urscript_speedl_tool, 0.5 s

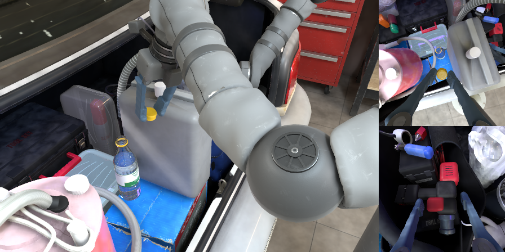R 44 694 970, -55 77 32, 50 0 87, 101. L -86 416 586, -28 94 19, 80 12 59, 30. Camera 922, 0 62 79, 100 0 0

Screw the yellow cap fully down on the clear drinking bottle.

speedl(in_tool([0.012, 0.000, -0.027, 0.00, 0.00, 0.00]), a=5) # right
rq_move(45) # right
speedl(in_tool([0.000, 0.000, 0.000, 0.00, 0.00, 0.00]), a=5) # left
rq_move(216) # left
